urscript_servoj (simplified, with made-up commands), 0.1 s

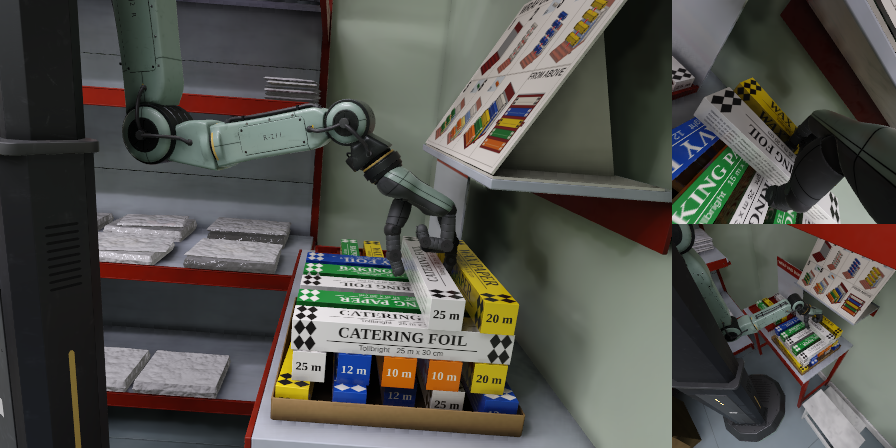R joints 66 -1 106 1 -63 -19, 297 -458 960, -12 -17 -98, 63 -77 5, 38, tips 19 18 149, 19 96 150, 8 53 89, -13 48 80. Torso joints 827. Base. Camera -382 -790 1210, 77 59 -25, 62 -78 7
servoj([1.1449, -0.0205, 1.8424, 0.0092, -1.0969, -0.3260])
rq_move(172)
set_thumb([0.019, 0.018, 0.149])
set_index([0.019, 0.096, 0.150])
set_middle([0.008, 0.053, 0.089])
set_ring([-0.013, 0.048, 0.080])
set_torso([0.827])
set_base([0.000, 0.000, 0.0000])

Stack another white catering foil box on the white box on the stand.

servoj([1.1137, 0.0534, 1.8208, -0.0589, -1.2880, -0.2829])
rq_move(176)
set_index([0.019, 0.092, 0.150])
set_ring([-0.013, 0.049, 0.080])
set_base([0.000, 0.000, -0.0003])
